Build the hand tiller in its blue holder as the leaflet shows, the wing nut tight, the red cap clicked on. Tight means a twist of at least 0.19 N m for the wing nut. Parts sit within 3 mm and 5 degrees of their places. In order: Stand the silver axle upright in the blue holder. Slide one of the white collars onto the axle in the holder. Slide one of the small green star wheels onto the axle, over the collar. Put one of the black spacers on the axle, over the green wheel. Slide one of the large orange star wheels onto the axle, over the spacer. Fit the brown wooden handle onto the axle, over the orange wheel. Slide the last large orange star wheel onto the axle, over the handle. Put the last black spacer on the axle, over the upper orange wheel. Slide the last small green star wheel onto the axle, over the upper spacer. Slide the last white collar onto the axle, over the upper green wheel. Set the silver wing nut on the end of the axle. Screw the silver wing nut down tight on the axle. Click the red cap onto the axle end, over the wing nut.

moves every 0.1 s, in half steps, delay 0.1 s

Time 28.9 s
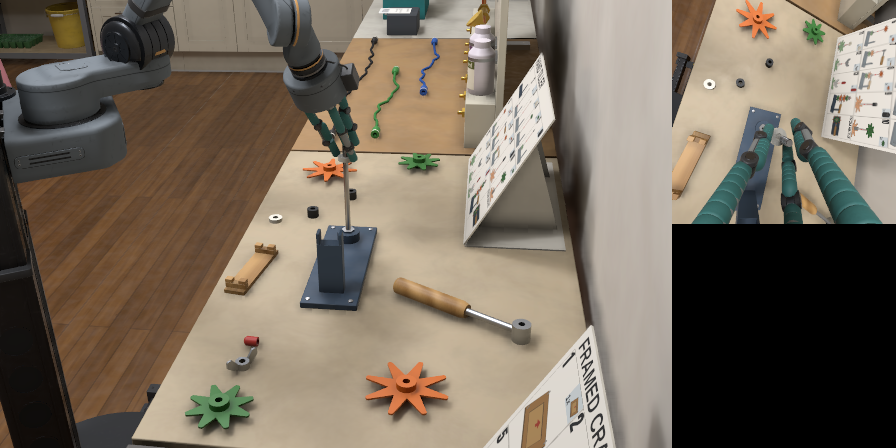C527 R497646612527590533559457569032e440538606

R503536504471500525500
R504538502471502525500
R504538502470502522500
R503538504470500522500
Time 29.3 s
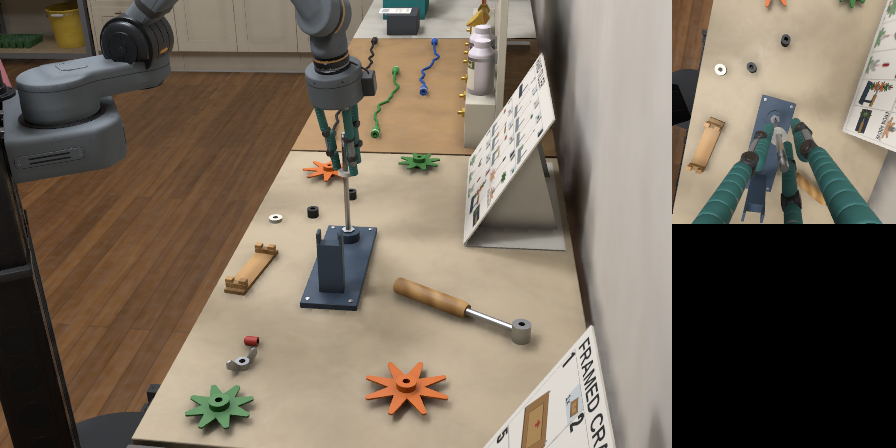C527 R498654613510599512564485575032e448541614

R503538504471500525500
R502538501471502525500
R502540501471502525500
R501540503472500523500
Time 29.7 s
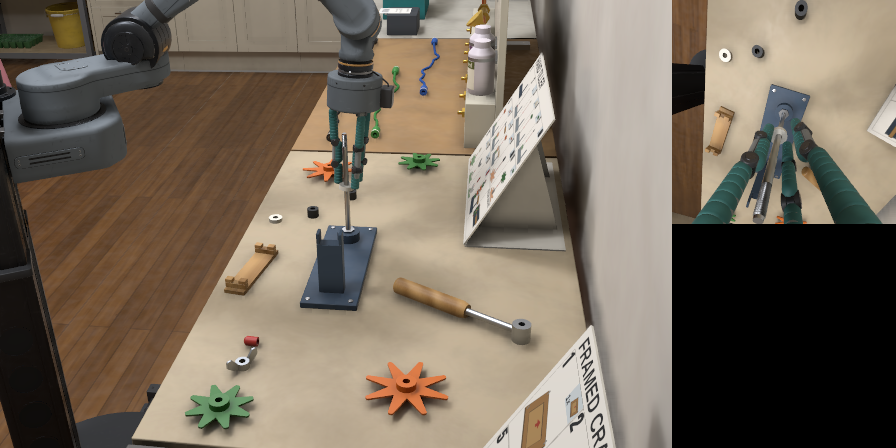C527 R499662614491599490565513575032e458550623

R502542501475500521500
R500550500482500513500
R500556500490498506500
R500554500
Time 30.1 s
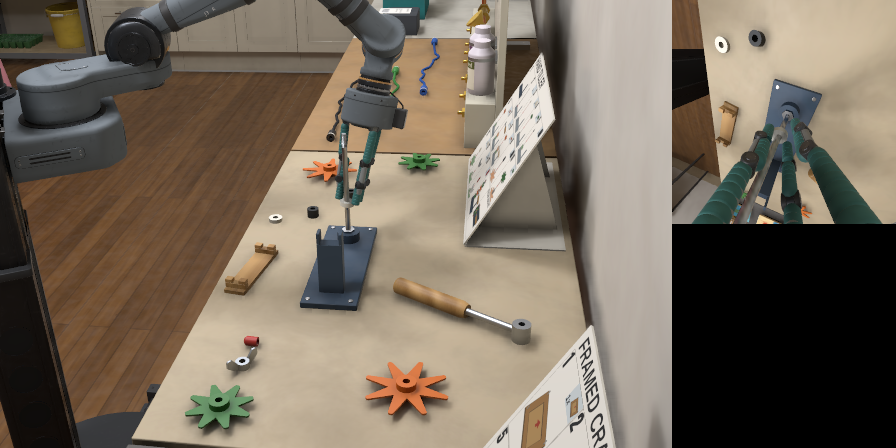C527 R499672614478594474561534571032e469565630

R500546500
R500532500
R500518500501500498517
hold
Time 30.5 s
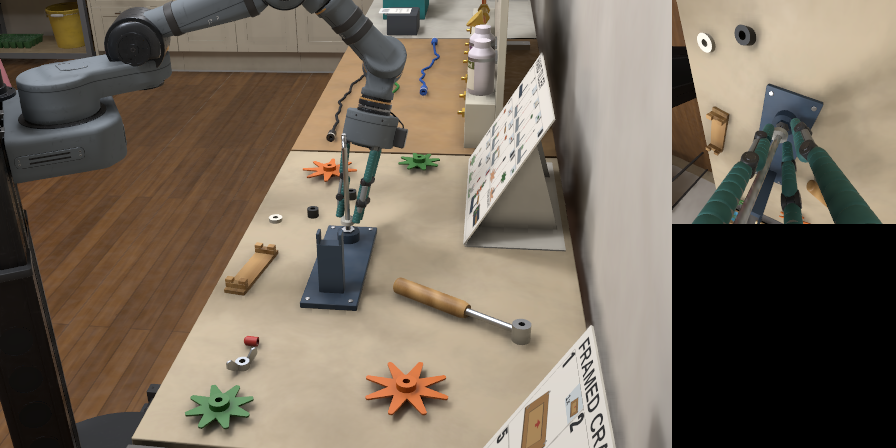C527 R499681614478594474561535571031e471572631

hold
R500500500
hold
hold
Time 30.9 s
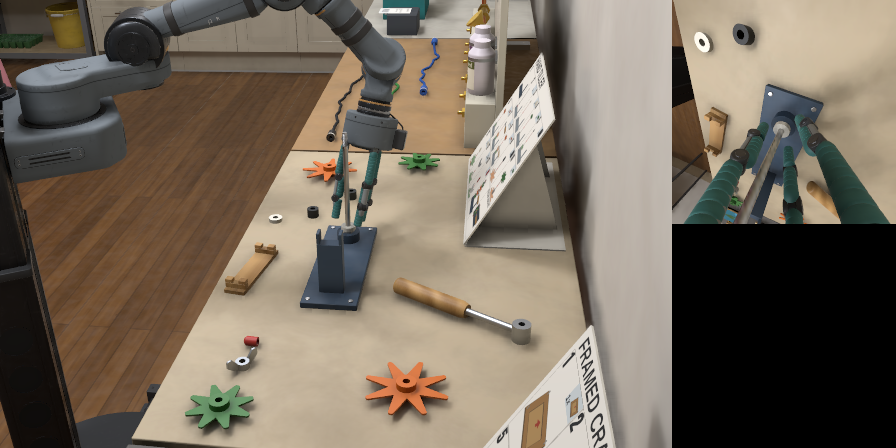C527 R499681614478594474561534572049e472573631

hold
hold
R502494505503500499500
R507490513505500496497
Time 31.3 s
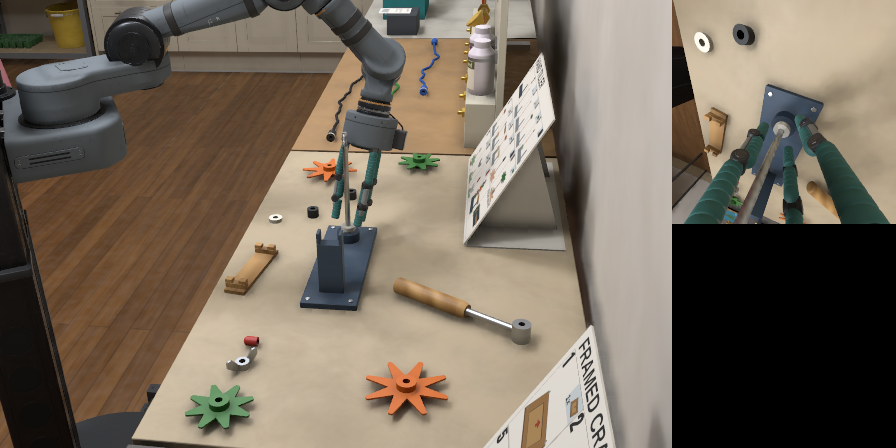C527 R499681614478594474561534572049e472573631

R514490533511498492500
R521492557517496489500
R530496575525494484500
R534500584530494482500
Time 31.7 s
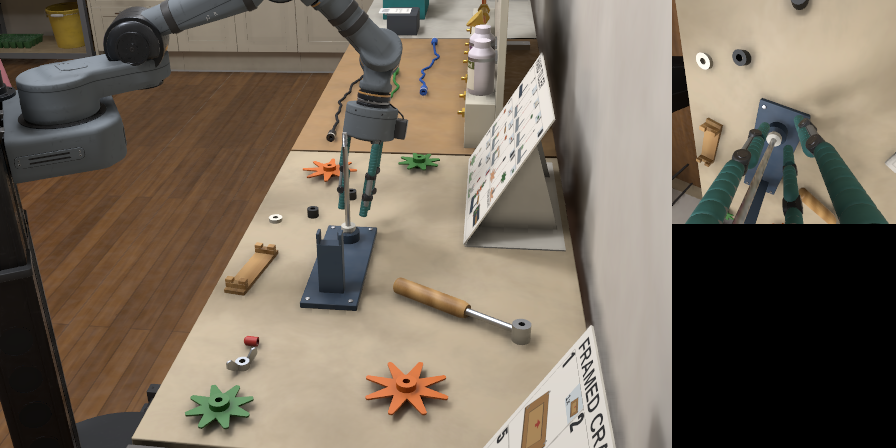C527 R503679623485597483561523576046e470569632

R537500588531494480500
R537500588532494479500
R536498590532494479500
R536498590532494479500
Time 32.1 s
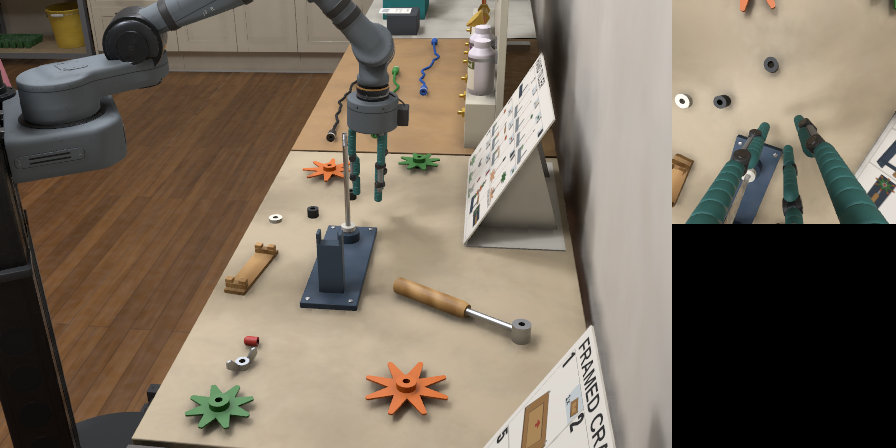C527 R510679642499600505559497581046e467566634

R537500591532494479500
R538500589532494479500
R536498590532492479500
R537498588532492479500
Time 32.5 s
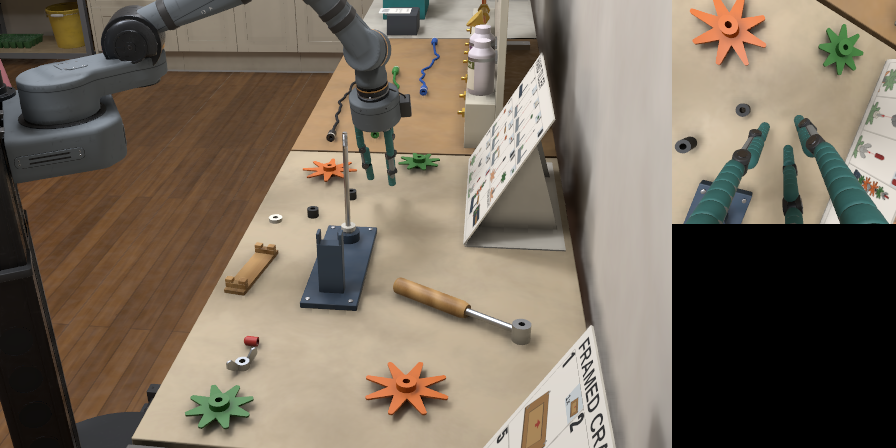C527 R517679662513595527552470580046e466567637

R538498589534494480500e495538513
R538496589534494480500e491546516
R537496591532494479500
R537496591532494479500
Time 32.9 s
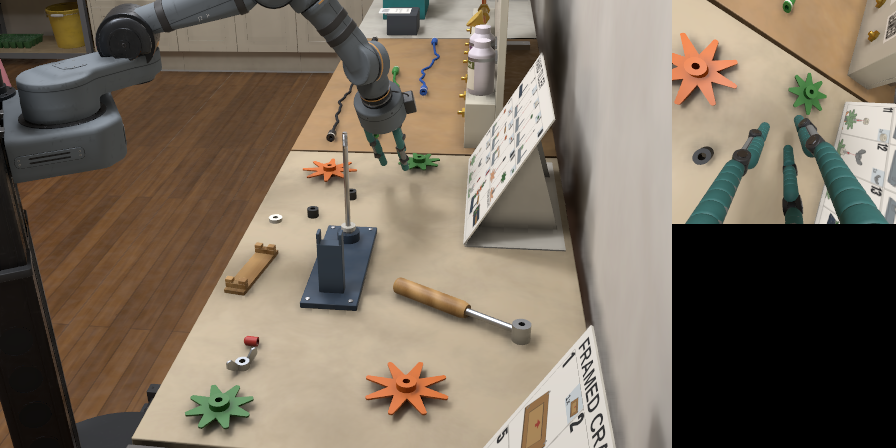C527 R525678681524584548542446573046e466574640

R536496585532494479500
R532496579529494479500
R524498561522496485500
R517498541515498490500
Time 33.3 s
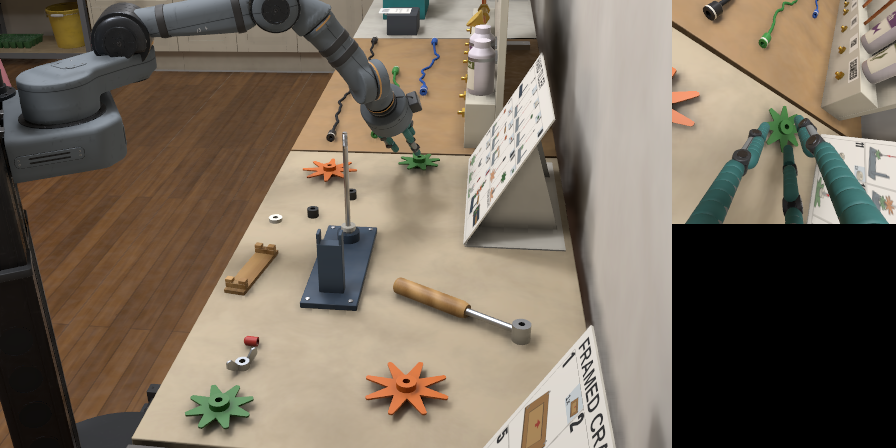C527 R532678699531569566531427562046e465586644

R508498518508500493500
hold
hold
hold
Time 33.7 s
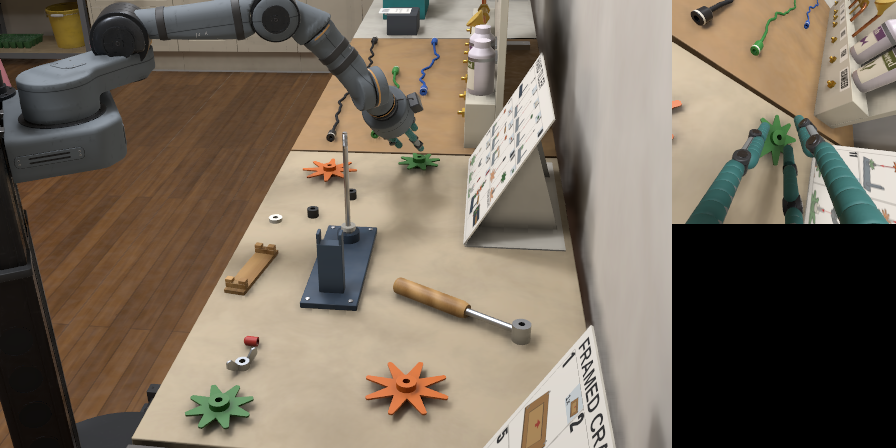C527 R533677702533564569528423558046e465590646

hold
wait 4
R505506503
R512512507
R520522509
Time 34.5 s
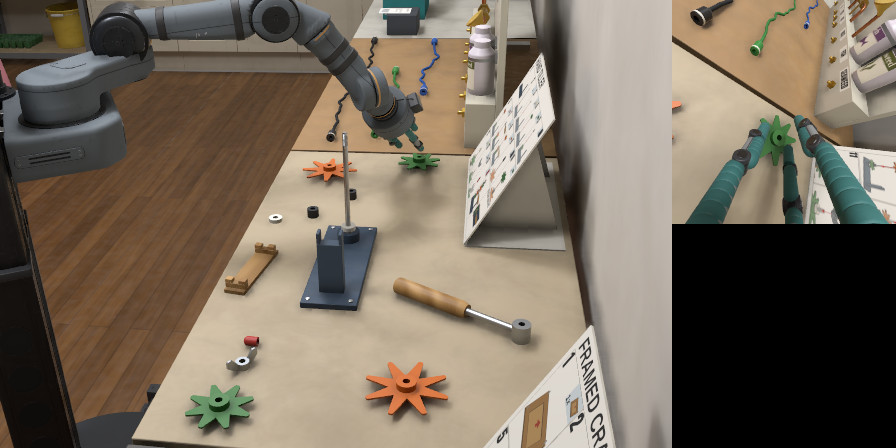C527 R533678702534564569527423558046e465591646

R525528509
R520530509
R513528505
R506520501
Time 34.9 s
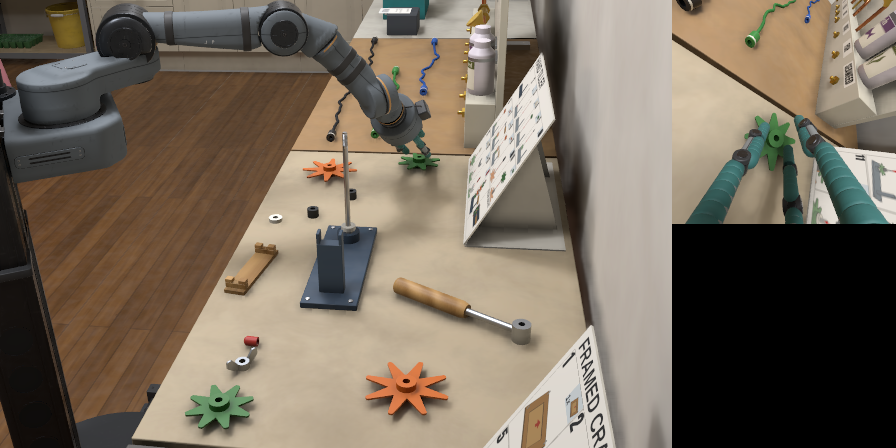C527 R538683704533564569528423558046e468598646

R502512501
hold
R500504500
hold
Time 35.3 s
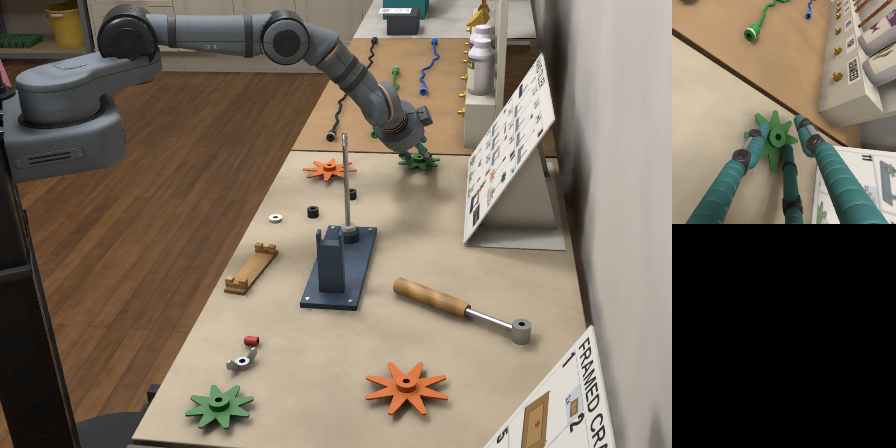C527 R539686705533564569527423558046e469602646

R500504500499500502486
hold
hold
hold
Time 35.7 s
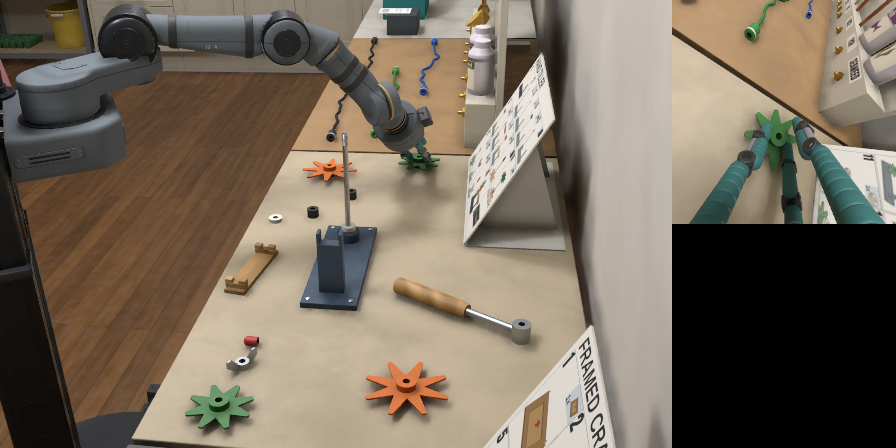C527 R539686705533564569528424558036e469602645

hold
hold
hold
R500500500500500500506
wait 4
R500490500
R498476499
R495458488
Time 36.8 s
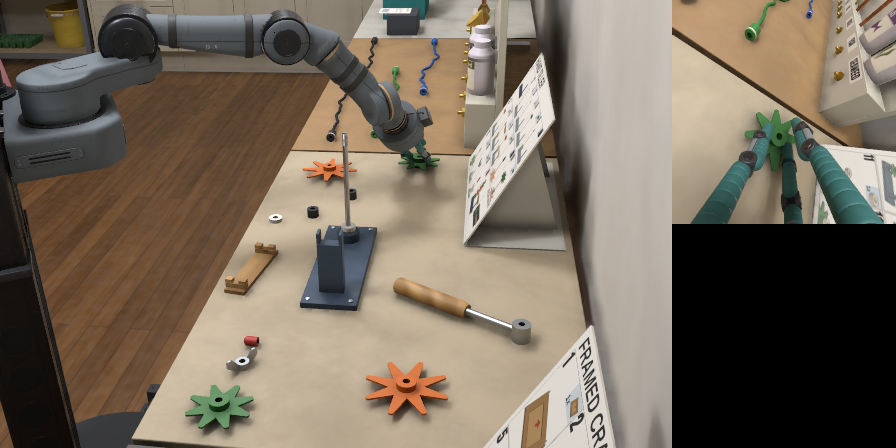C527 R539686705533564569528424558035e469601646

R490446472500502500500
R484438450502504501500
R475438432502504501500
R472438421500504500500
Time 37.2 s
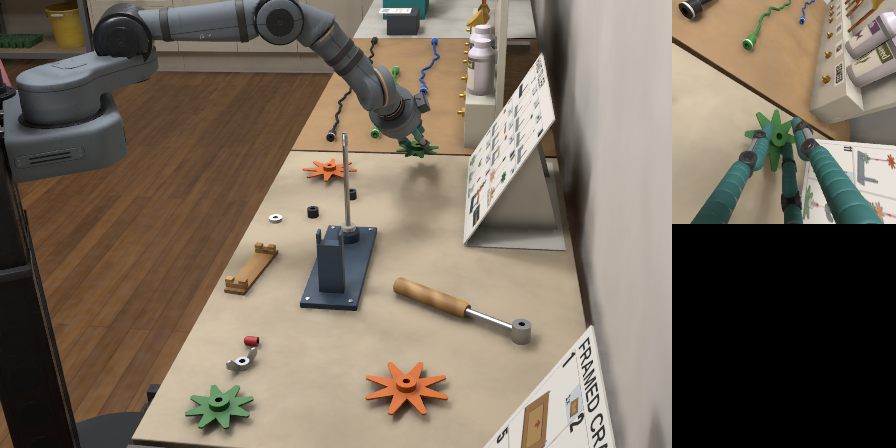C527 R537675699535564568529423557035e466590643

R469440418499504502500
R469440418501506503500
R470440416501506503500
R469440415501504503500
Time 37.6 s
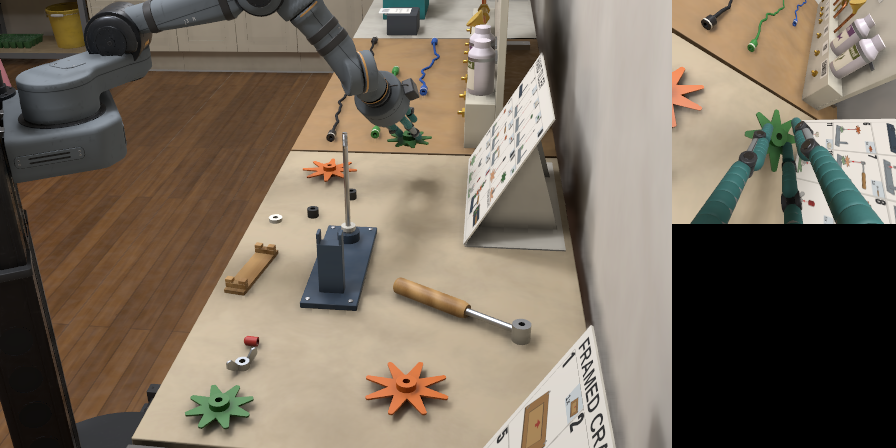C527 R531662681538564567531423556035e460574634

R469442415500504500500
R471440414500506500500
R470440416501506503500
R471440414501506503500
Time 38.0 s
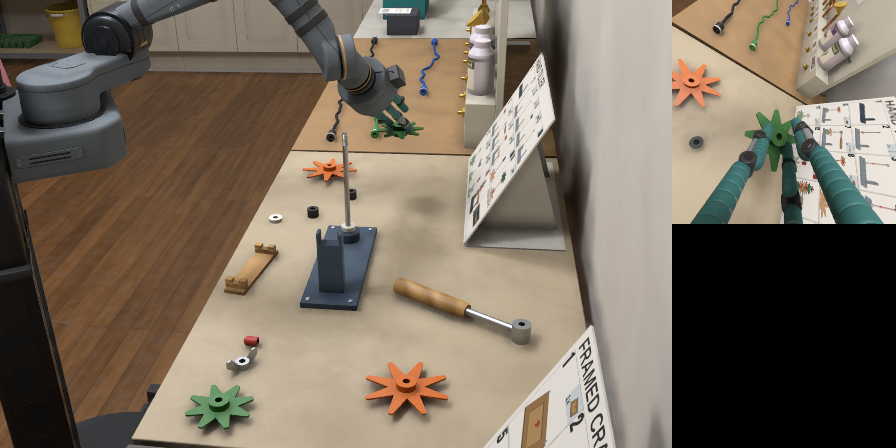C527 R524649663542564565534423554035e452561625

R471440414502504501500
R471440414500504500500
R470440413500506500500
R471446411502506501500
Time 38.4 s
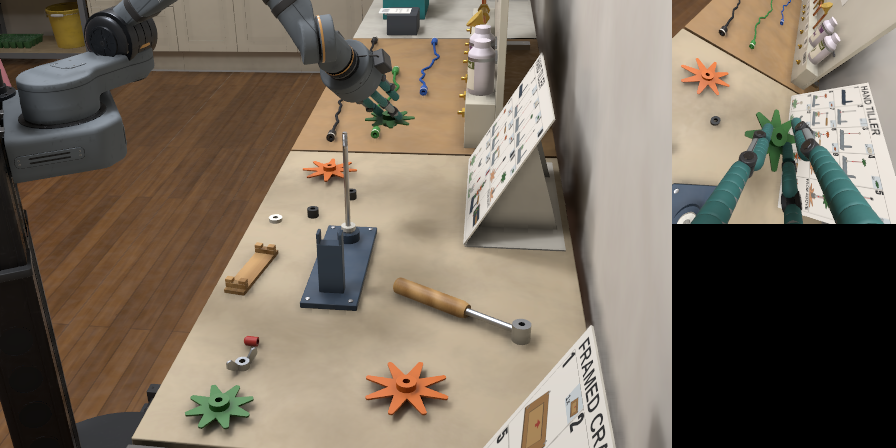C527 R518636645545564563536423553035e444550616

R469452410502506501500
R469466406501506503500
R468480403501506503500
R468490403502504501500
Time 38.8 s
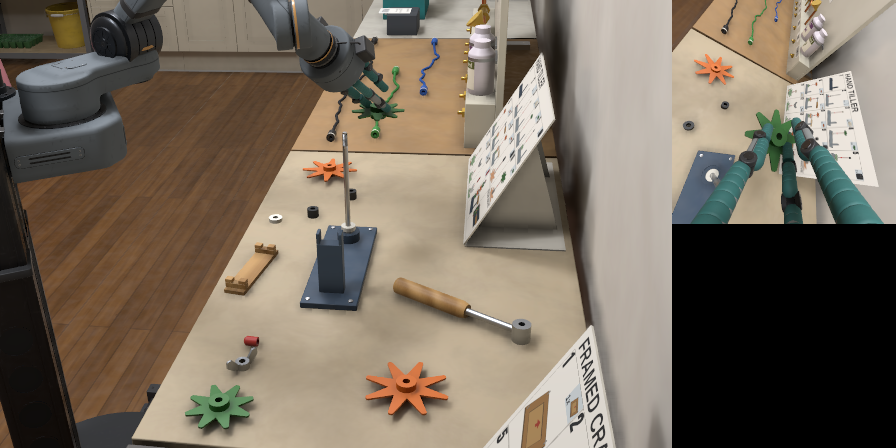C527 R511626626548564560540423551035e437543607

R468494408500504500500
R474496429500504500500
R484498455
R493500480
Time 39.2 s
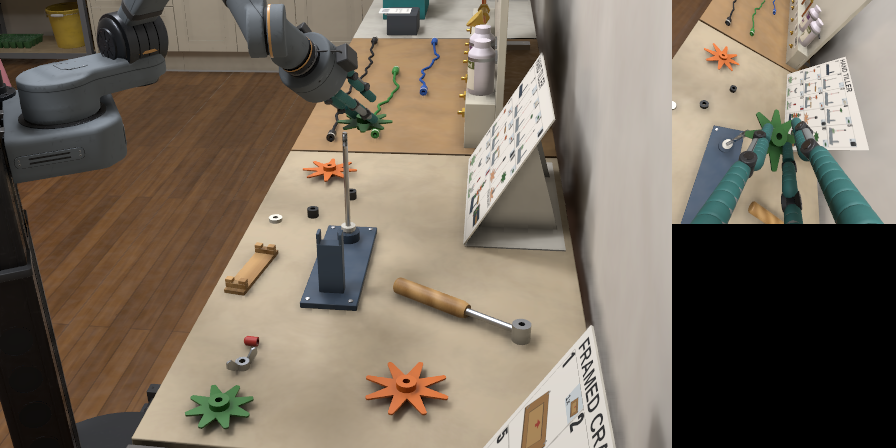C527 R505625607550564559541423549035e434543597

hold
hold
hold
hold
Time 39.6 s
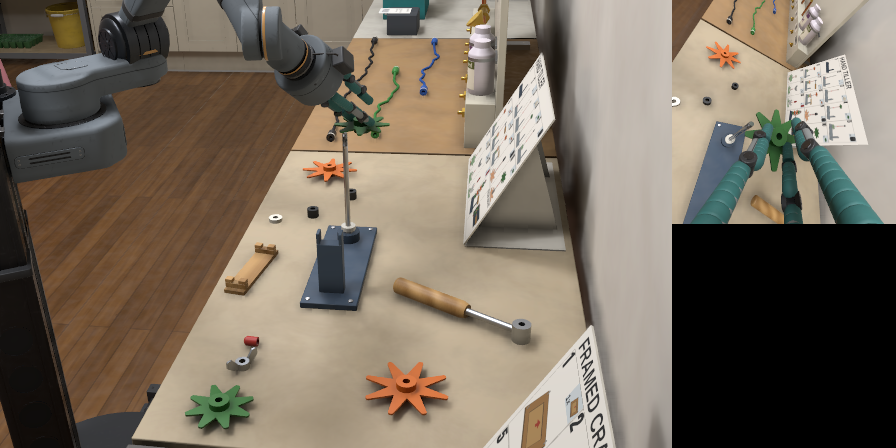C527 R504625604549564559542423549035e434543595

R501500498
hold
hold
R493500505
R484502512
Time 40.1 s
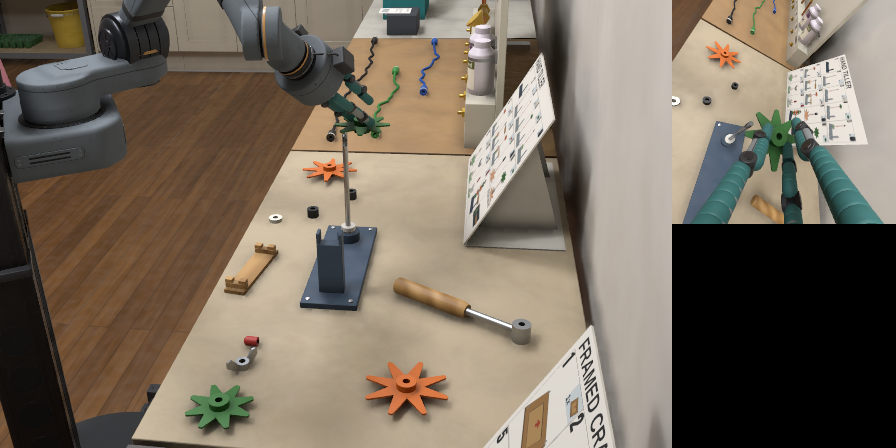C527 R504625604550564559542423549035e434543595

R475504521
R471504525
R471506525
R475506521500500500500
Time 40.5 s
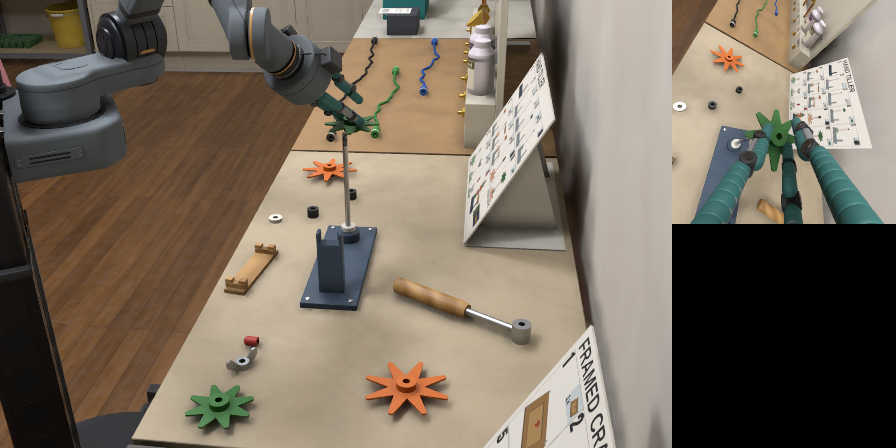C527 R499626609550564558542423549035e431541598

R484504512
R494504503
hold
hold
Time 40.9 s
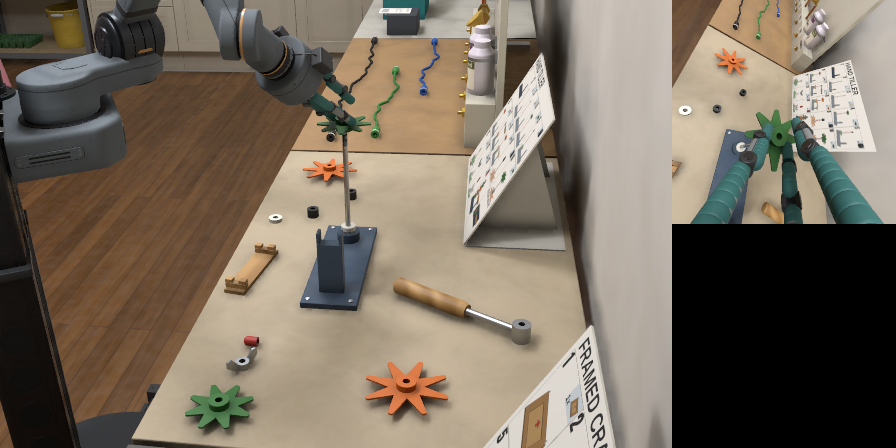C527 R496627611550564558542423549035e429540600

hold
R499500502
hold
R502504501
R504508500
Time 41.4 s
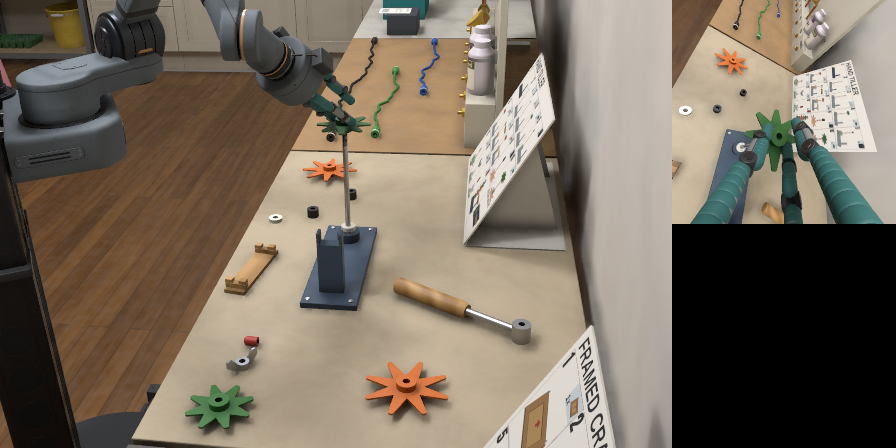C527 R496627611550564558542423549035e429540600

R504510500
R500510500
R498510499
hold
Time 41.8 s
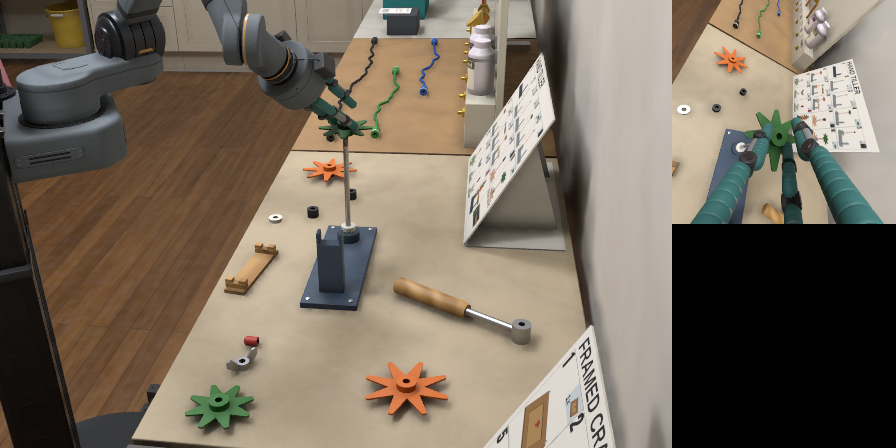C527 R497629611550564558542423549035e430541599

R500502500
hold
hold
R500506500
R500516500499500502500
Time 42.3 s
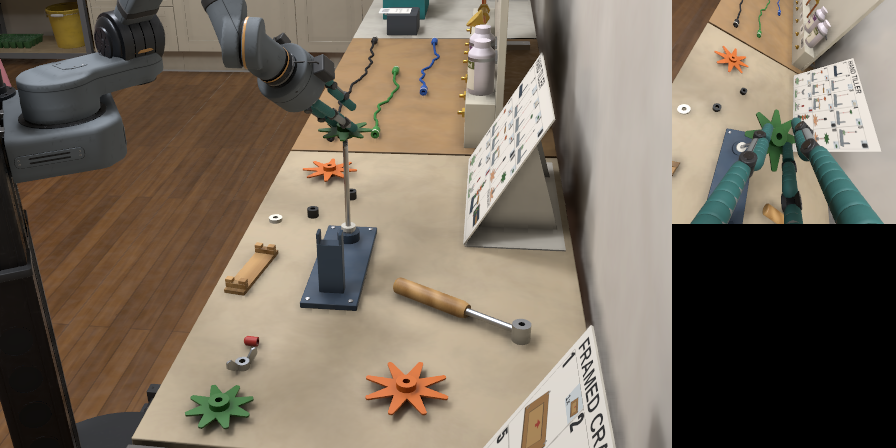C527 R496630611550564558542423549035e430542599

R501526503492500507500
R501534503486500513500
R502538505479500518500
R501544503475500521500
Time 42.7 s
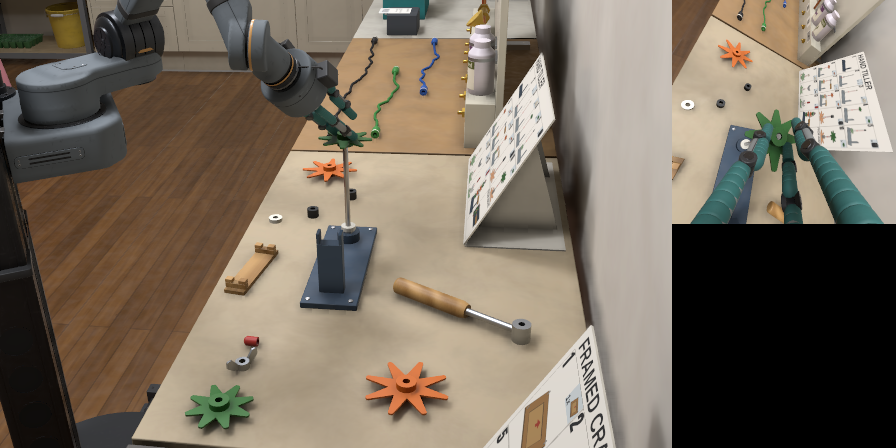C527 R497635611547569555545428552035e432543600

R503542504472500523500
R503544504472500523500
R504550505472500523500
R504556502472500523500
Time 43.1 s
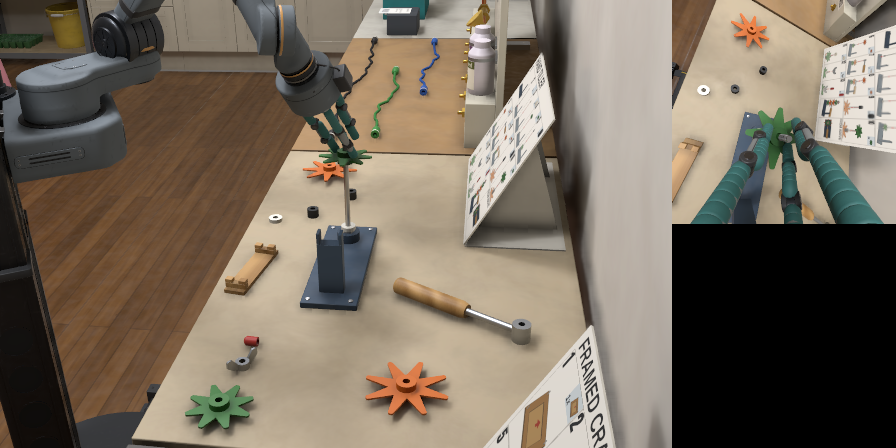C527 R497644612534585540556448565034e436542607

R504560502472500523500
R504562502472500523500
R505560503472500522500e542534536
R504556502476500519500
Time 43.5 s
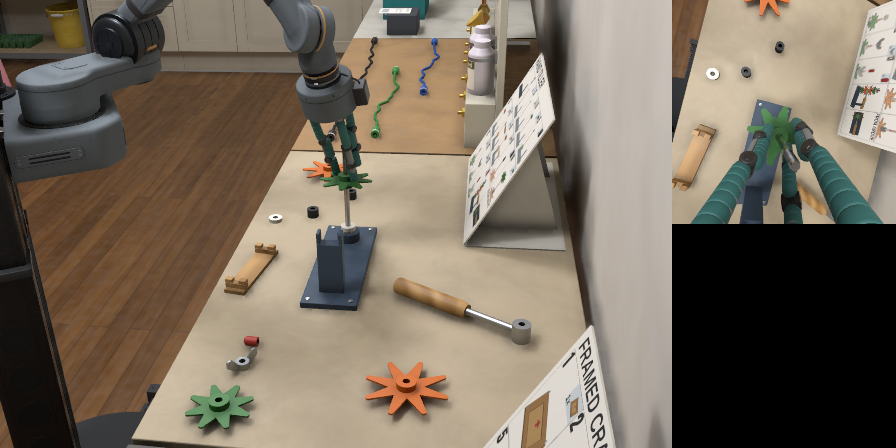C527 R498657613517596522562472573034e445546614

R501550503482500513500
R500540500489500508500
R500526500
R499514497498502499518
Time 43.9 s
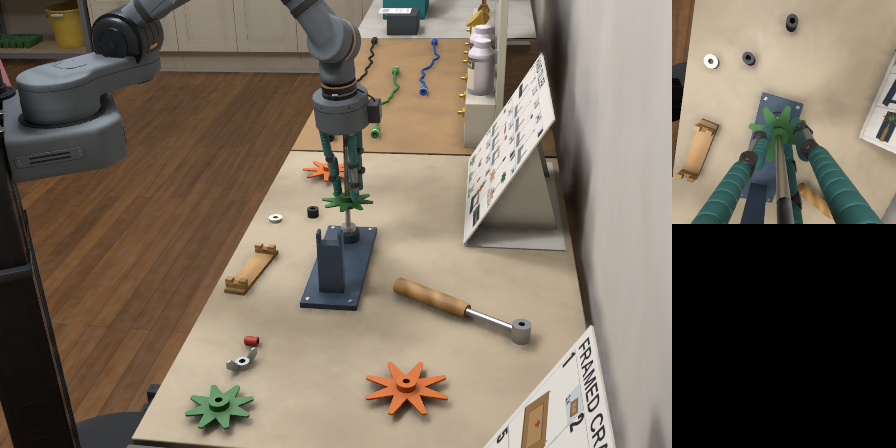C527 R499668614507599509564489576034e453554619

hold
R500500500500500500500
hold
hold
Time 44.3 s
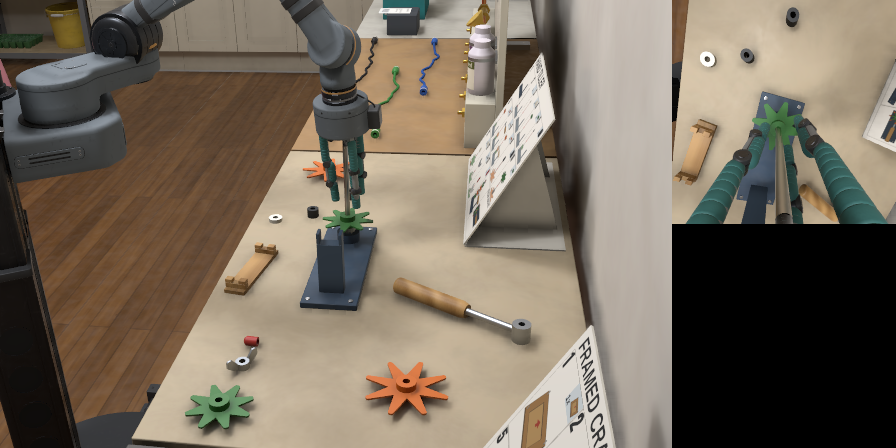C527 R499669613507599508565489575049e453555619

hold
hold
hold
R502492505501500498500
R506482514504498497500
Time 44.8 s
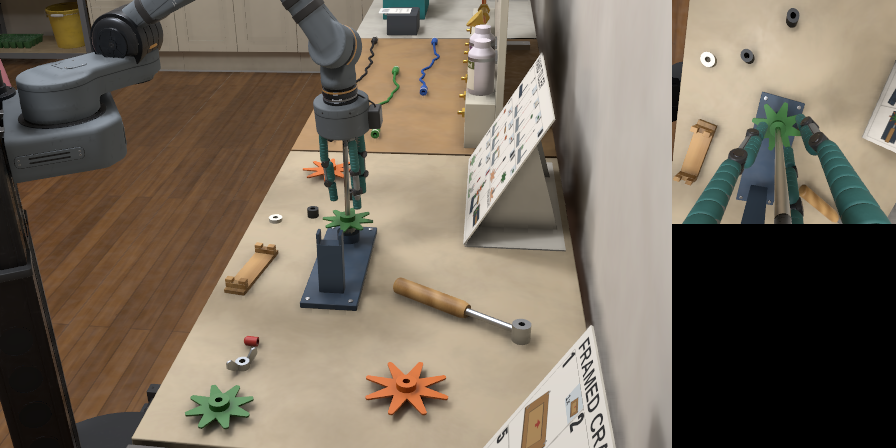C527 R499669613507599508565489575052e453555619

R517468536510496494500
R528458558517494489500
R536450576524490486500
R538448586527490483500
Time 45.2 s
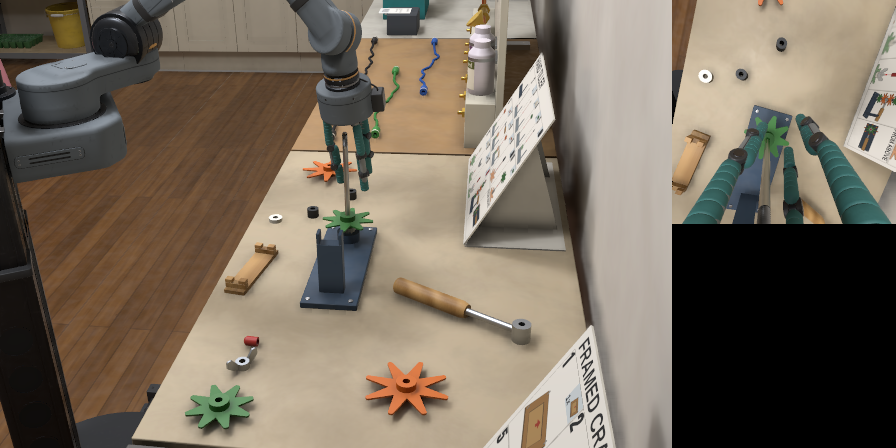C527 R503662623512598517561479576052e451551621

R533460586528490481500
R517482582528488481487
R493518576528488481500
R474548570530490482500
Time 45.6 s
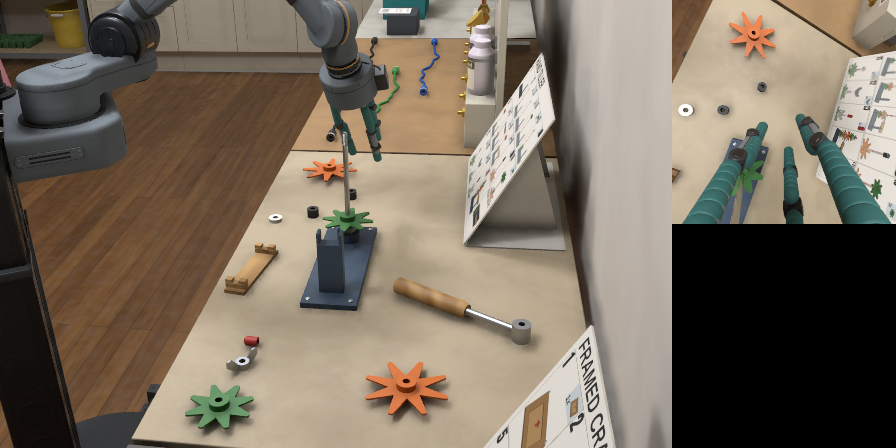C527 R508655641522590537550457575050e449550623

R460568562528490481500
R454574559528490481500
R452576556527490483500
R456570551525492484500
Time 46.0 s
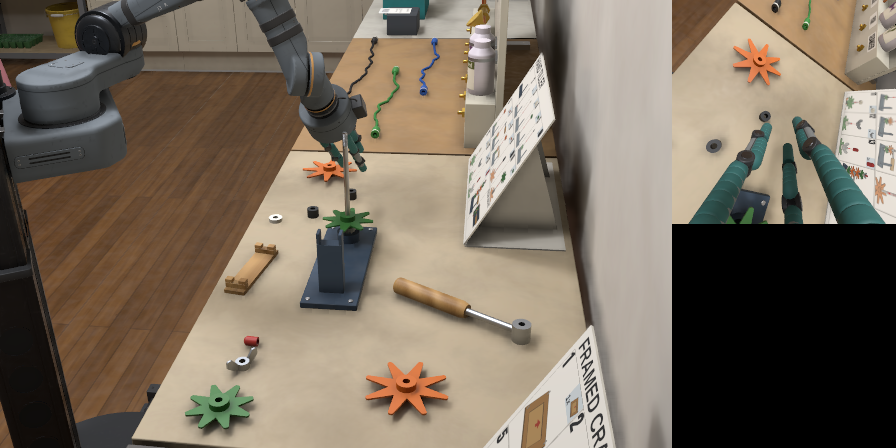C527 R499670654529577557538436567039e448561622

R466554538518494487500
R477536526512496491500
R489516512e492528498
hold
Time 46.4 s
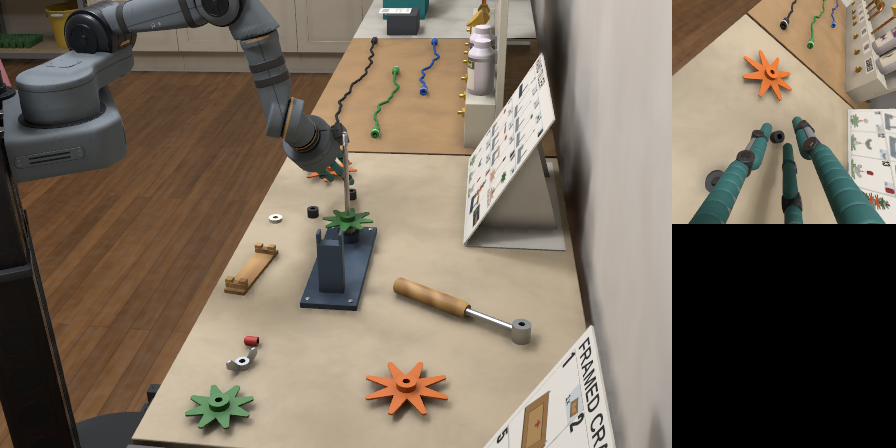C527 R493680662532567567529426560039e447576620

hold
hold
hold
R500502500500500500500
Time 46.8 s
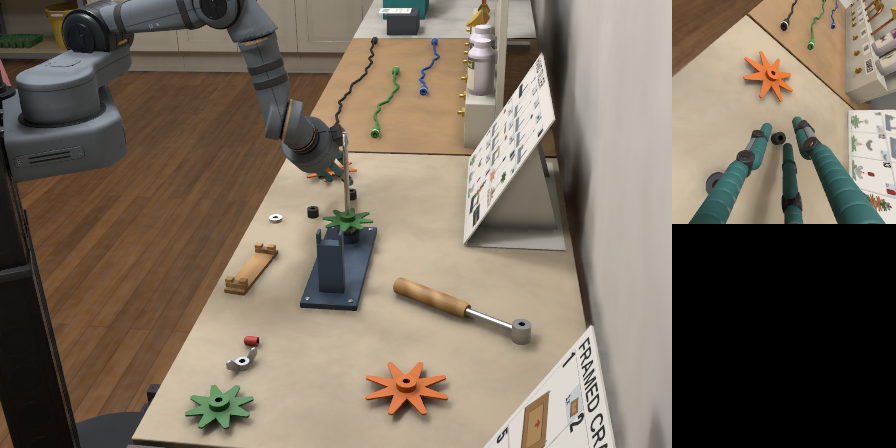C527 R493680662532567567529426560039e446577620

hold
R500500500
hold
R500500500
R504506502
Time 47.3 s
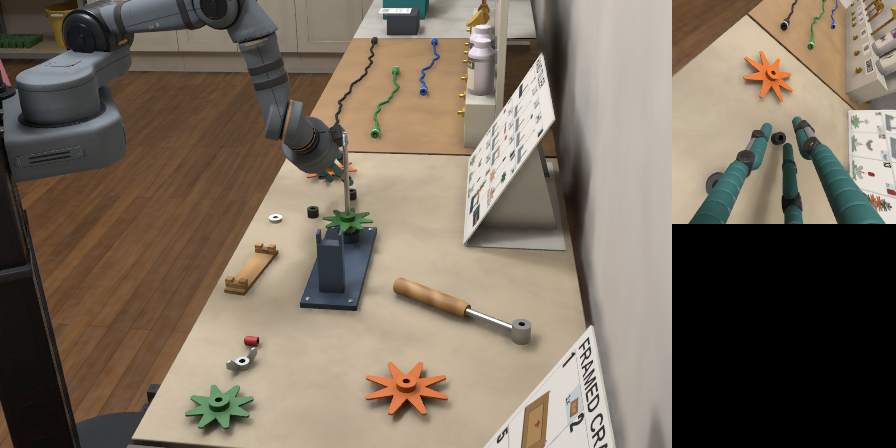C527 R493680662533567567529426560039e446577620

R512512504
R520522506
R523530508
R521532507
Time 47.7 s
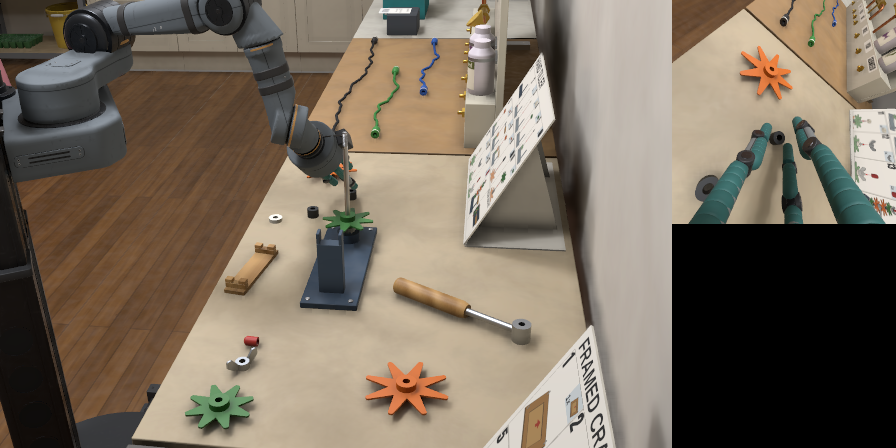C527 R496684663532567567529426560039e448580621

R513528505
R505522503
R502514501
R501506498
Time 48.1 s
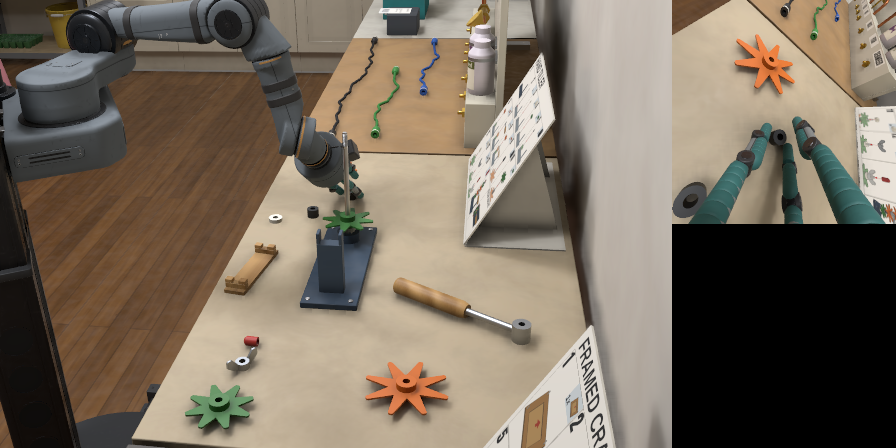C527 R498689664532567567529425560039e451586621

hold
R500500500500500500486
hold
hold
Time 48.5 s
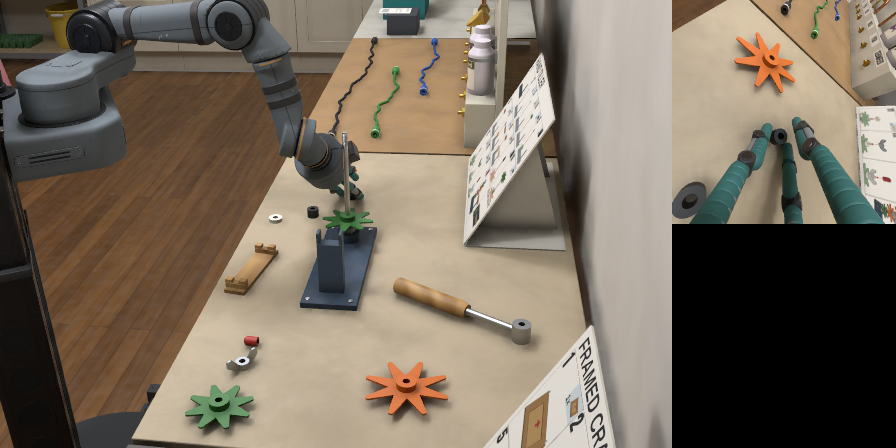C527 R498690664532567567529425560034e451587621

hold
hold
hold
hold
R500500500500500500507
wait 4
R500490500
R499476497
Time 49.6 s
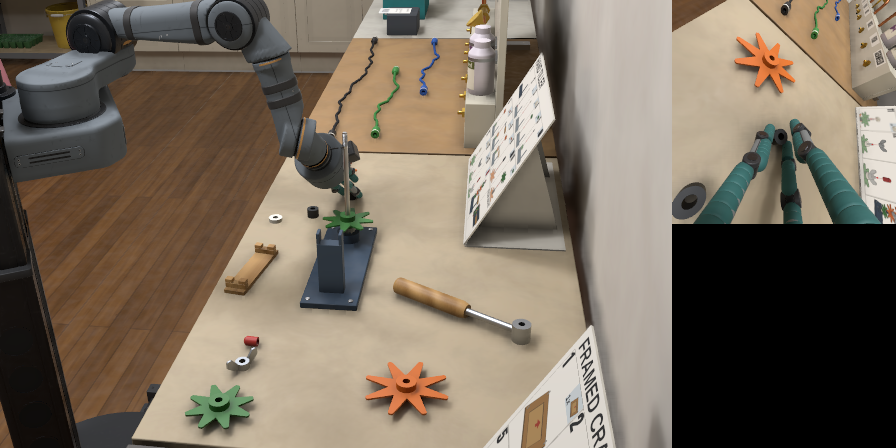C527 R498690664532567567529425560028e451587621

R500456491
R504438484500502500500
R506424472502504501500
R507414461502506501500
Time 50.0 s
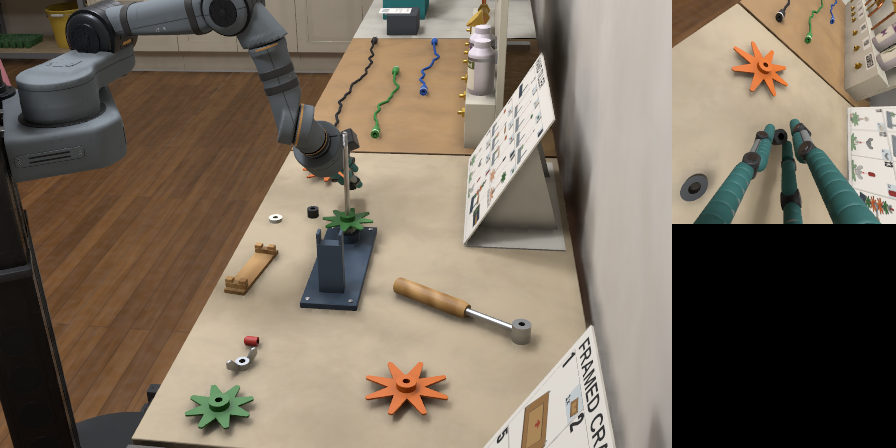C527 R499681662533567566529426560028e449579621

R510410453502506501500
R510408451502508501500
R510410451502508501500
R511410449500506500500
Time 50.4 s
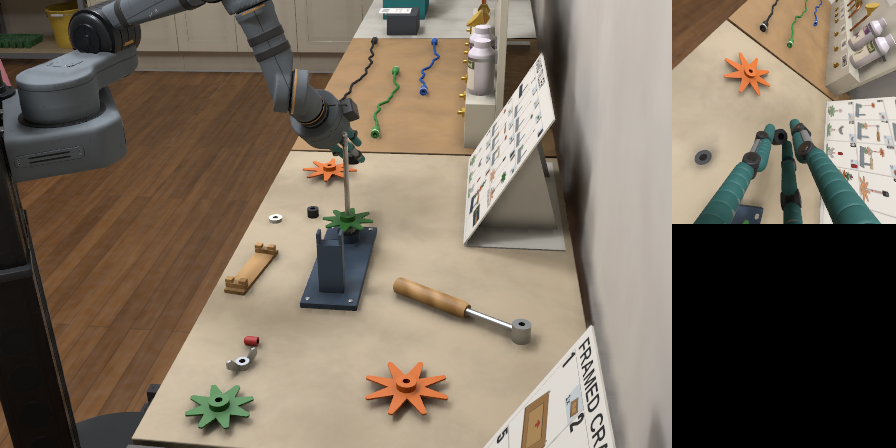C527 R500662653537567565533426558028e444563617

R511408449500506500500
R511408449502508501500
R510410448502508501500
R511412447502508501500
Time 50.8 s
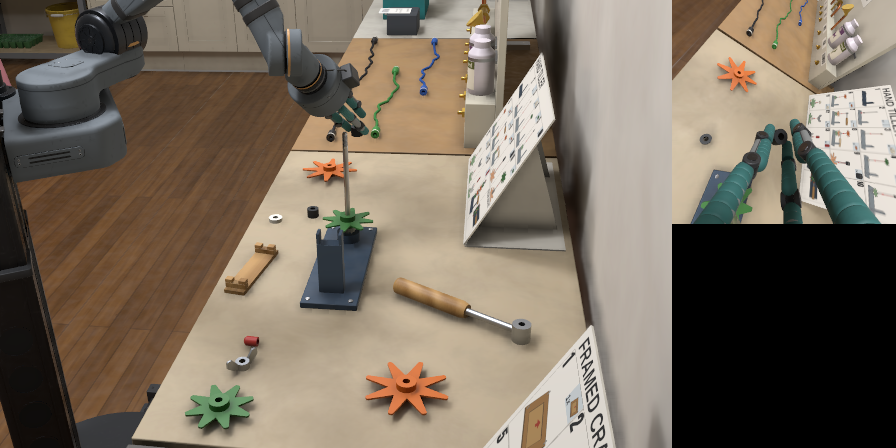C527 R503642642541567562536426556028e437550615

R507426440500508500500
R503446431500506500500
R495472418503506499500
R490494406503508499500
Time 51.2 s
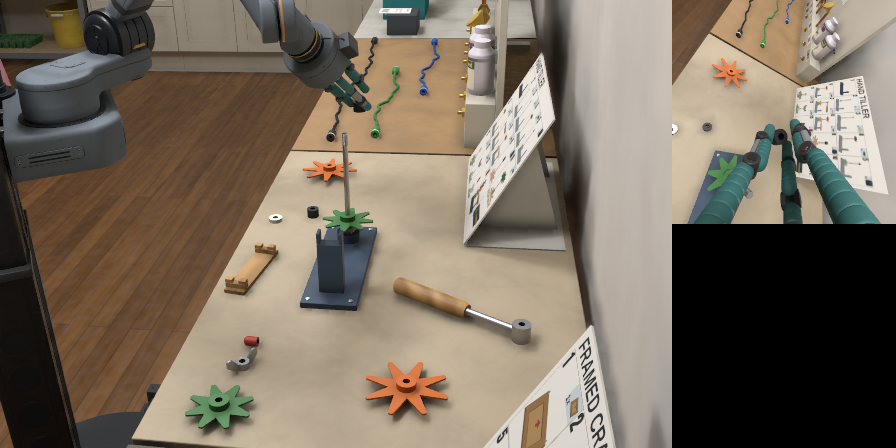C527 R504626629544567559540426554028e432542611

R486508404502508501500
R487512411500506500500e497516451
R490510431500506500500
R492508457
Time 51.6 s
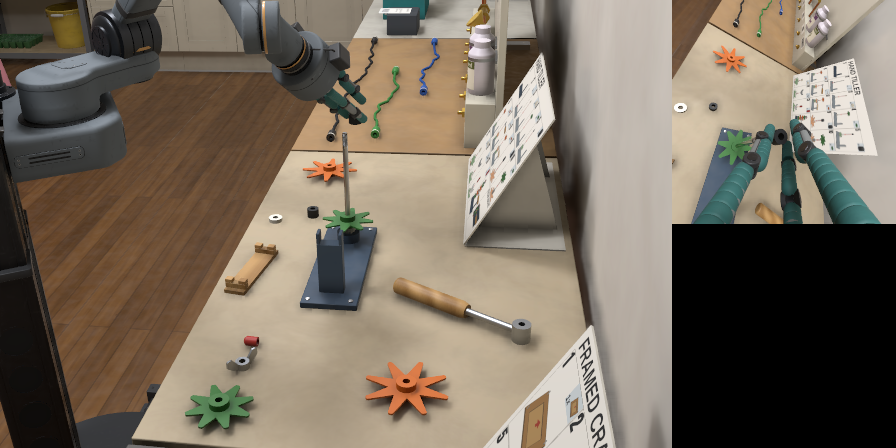C527 R501626609547566558542425551028e432544600

R496504478
hold
hold
hold
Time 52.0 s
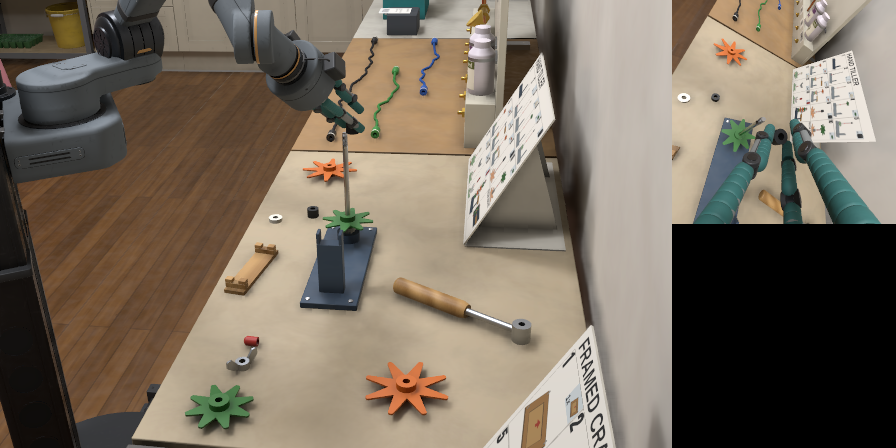C527 R500627603548566557543425550028e432545596

hold
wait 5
R499500502
R494502511498500499500
R489504524
